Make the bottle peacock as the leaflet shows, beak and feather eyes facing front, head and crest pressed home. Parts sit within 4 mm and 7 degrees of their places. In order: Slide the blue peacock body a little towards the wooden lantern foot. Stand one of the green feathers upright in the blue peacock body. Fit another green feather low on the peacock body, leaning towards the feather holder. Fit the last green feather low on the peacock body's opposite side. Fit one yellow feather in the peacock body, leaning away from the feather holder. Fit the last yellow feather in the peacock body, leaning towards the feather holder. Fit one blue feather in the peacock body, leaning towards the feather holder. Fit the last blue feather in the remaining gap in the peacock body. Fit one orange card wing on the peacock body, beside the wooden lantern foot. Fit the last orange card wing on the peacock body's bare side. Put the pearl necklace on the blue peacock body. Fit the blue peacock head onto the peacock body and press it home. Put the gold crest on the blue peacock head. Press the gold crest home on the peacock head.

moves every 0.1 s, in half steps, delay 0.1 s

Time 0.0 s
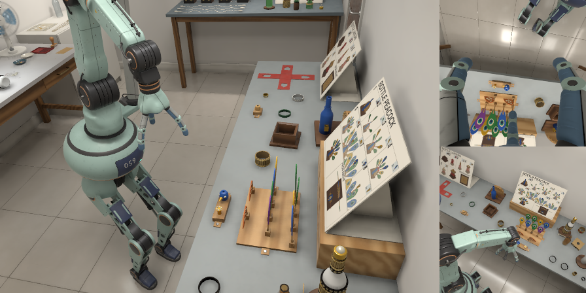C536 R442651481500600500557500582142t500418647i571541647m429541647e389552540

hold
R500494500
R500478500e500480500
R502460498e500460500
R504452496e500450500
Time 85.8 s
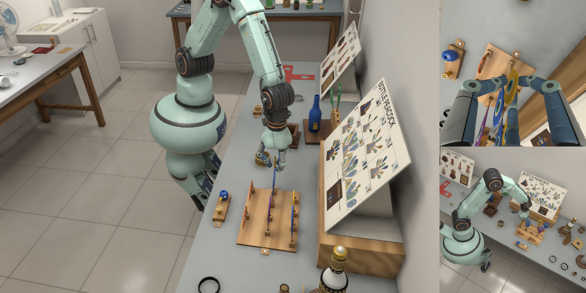C536 R532685474500600500597500475021t500481645i516509645m484509645e505559528

Rt500503501i498499501m502499501
Rt500504501i497498501m503498501
Rt500505500i496498500m504498500
Rt500505500i495498500m504498500
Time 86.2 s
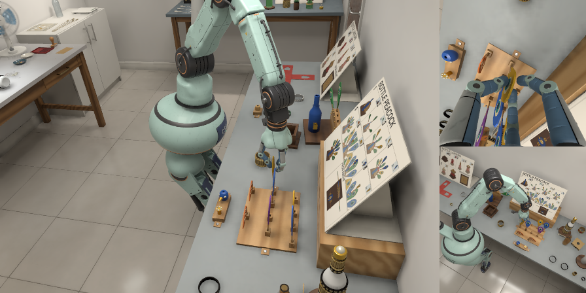C536 R532685474500600500597500475016t500485647i514508647m486508647e505559528

Rt500506500i495497500m505497500
Rt500505500i496497500m504498500
Rt500506500i495497500m505497500
Rt500500499i499500499m505497499
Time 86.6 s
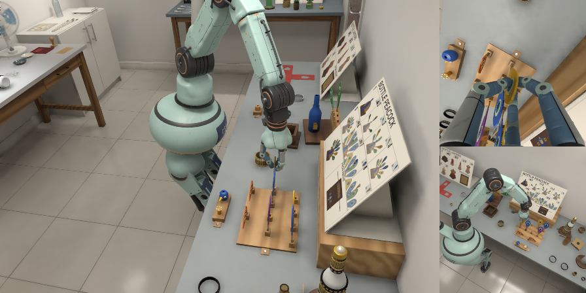C536 R532685474500600500597500475007t500489647i509506647m490506647e505559528

Rm505496499
Rt500504498i497497498m503497498
Rt500514494i487491493m510493493
Rt500521489i479486485m518489486
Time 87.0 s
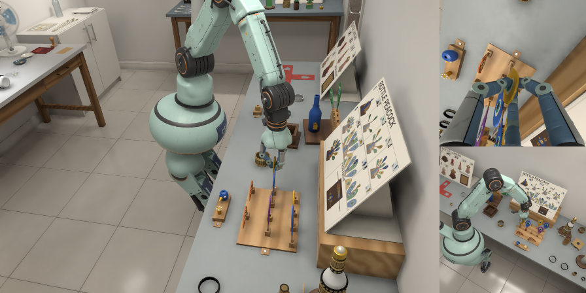C536 R532685474500600500597500475002t500490647i507505646m494505646e505559528

R500498500t500524485i475484480m524485480
R500486500t500523486i477484481
R500470500i476484480m523485481
R500454500m524485480
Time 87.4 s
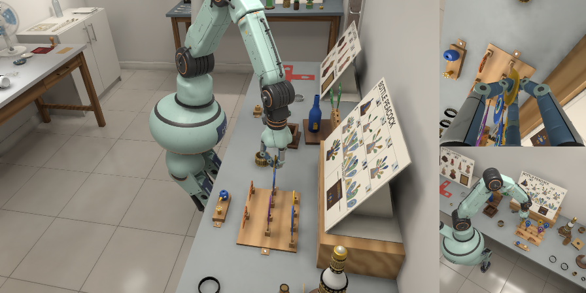C536 R532683474500600500597500475000t500492646i505505646m494505646e504559528

R500440502
R506440508
R513444520496500502500
R529452541490498502500
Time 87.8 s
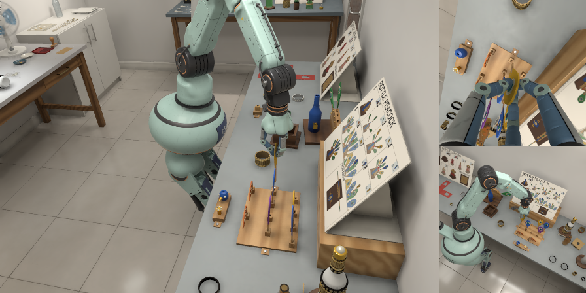C536 R533671475500600499597500475000t500492646i505505646m494505646e501554534

R542462561486498504500
R554468576482498503500
R559474582480498503500
R561478588480496503500
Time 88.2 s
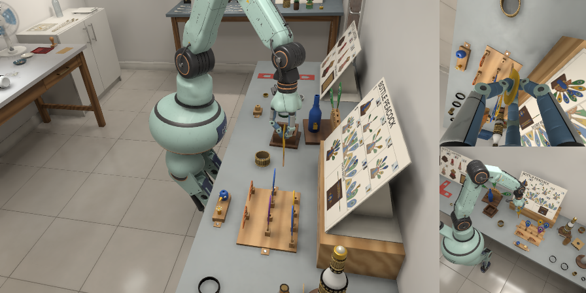C536 R543663489497599487597499476000t500492646i505505646m494505646e500548547

R561482590482496503500
R561486590484498502500
R561488588484498502500
R561490588484498502500
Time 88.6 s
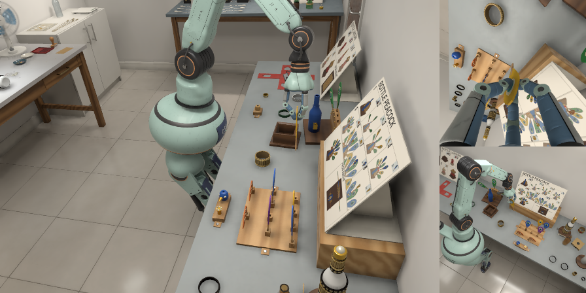C536 R556659508496596473598499479000t500492646i505505646m494505646e500545559

R561492588486500502500
R563494590486500504500
R563494590486498504500
R561496592486498502500
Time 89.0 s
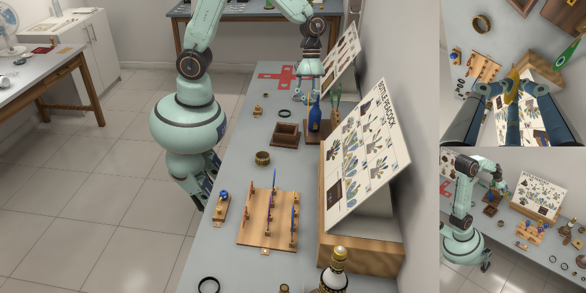C536 R570657527493592462598499480000t500492646i505505646m494505646e505546565

R559498594486498502500
R557500592488498504500
R557502592488498504500
R557504594486498504500
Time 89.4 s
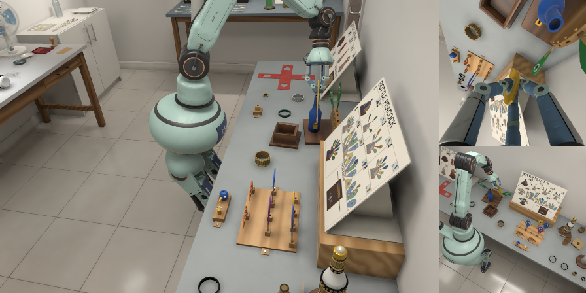C536 R584656549492587451598499482000t500492646i505505646m494505646e518552575

R553506596484498504500
R551510598484498502500
R547516596486498502500
R547522596486498504500
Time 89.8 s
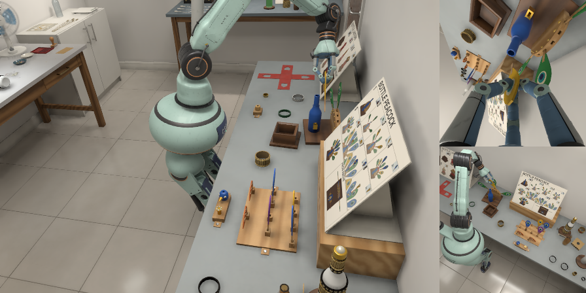C536 R595658570490580441599500483000t500492646i505505646m494505646e530562587

R547526594486498504500
R549532594486498504500
R547536588488498502500
R546540575492498502500
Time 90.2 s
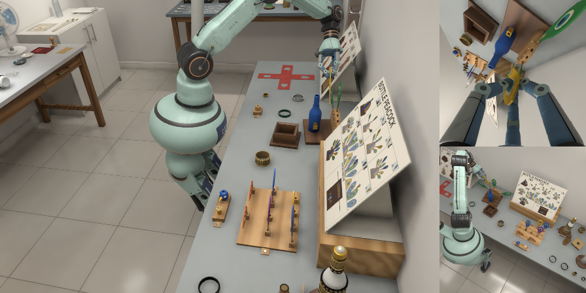C536 R606665590489573433599501484000t500492646i505505646m494505646e541580601

R540538557
R531530539
R521520525
R512510512
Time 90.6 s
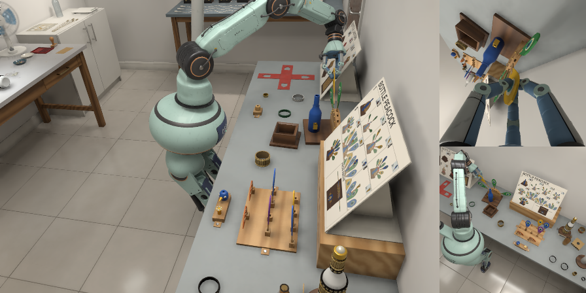C536 R612671599488572432599501485000t500492646i505505646m494505646e546592606

hold
R500500500
hold
hold
R498506492498498502500
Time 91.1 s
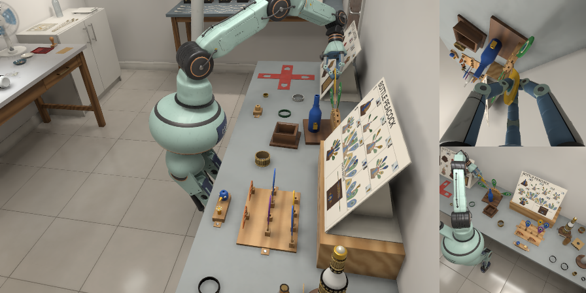C536 R613672600489572432599501485000t500492646i505505646m494505646e547594608

R498512486500494506500
R498516484
R498516486
R498514486
